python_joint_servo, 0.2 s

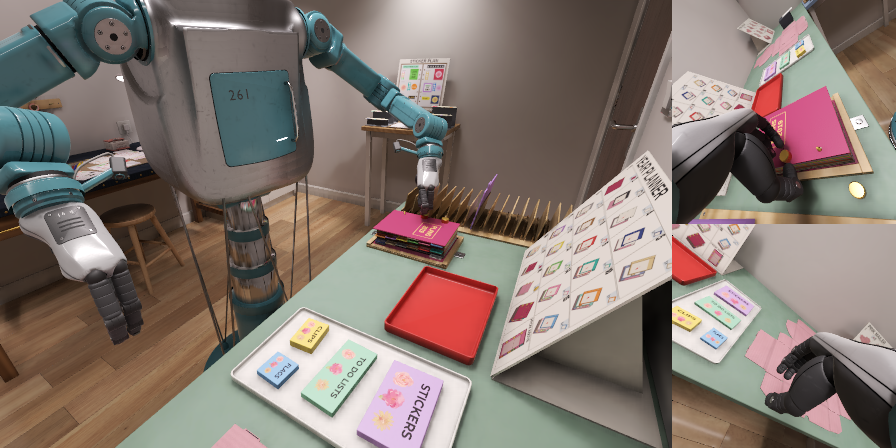R joints -16 63 9 122 46 -60 29, 396 -404 163, 0 0 -100, 100 0 0, 33, tips 15 23 124, 21 71 125, 4 71 125. L joints 15 60 -34 105 74 -46 -32, 397 287 66, 0 0 -100, -61 79 0, 16, tips 17 -25 107, 18 -68 108, 6 -43 74. Torso joints 388. Base. Camera 794 -447 427, -63 64 -44, 72 69 -2
right.servo_j([-0.276, 1.106, 0.165, 2.137, 0.796, -1.050, 0.502])
right.gripper.move(0.033)
right.move_thumb(0.015, 0.023, 0.124)
right.move_index(0.021, 0.071, 0.125)
right.move_middle(0.004, 0.071, 0.125)
left.servo_j([0.256, 1.043, -0.591, 1.826, 1.294, -0.807, -0.555])
left.gripper.move(0.016)
left.move_thumb(0.017, -0.025, 0.107)
left.move_index(0.018, -0.068, 0.108)
left.move_middle(0.006, -0.043, 0.074)
torso.move(0.388)
base.move(0.000, 0.000, 0.000)

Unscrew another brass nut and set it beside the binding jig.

right.servo_j([-0.276, 1.106, 0.166, 2.137, 0.796, -1.049, 0.501])
right.move_thumb(0.015, 0.022, 0.124)
right.move_middle(0.004, 0.072, 0.126)
left.servo_j([0.352, 0.990, -0.626, 1.726, 1.420, -0.908, -0.795])
left.move_index(0.018, -0.069, 0.108)
